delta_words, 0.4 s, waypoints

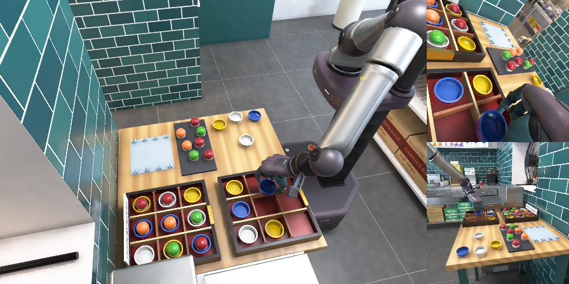R 168 753 458, 0 100 0, -79 0 62, 31, tips 15 15 124, 15 78 125, 6 45 63, -10 42 56, -22 42 51. Base. Camera 831, 0 77 64, 100 0 0

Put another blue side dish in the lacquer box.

R left 5 down 7 near 41 ccw 5 close 15t501513499i501488498m500500500r500500500l500500500 B500500500
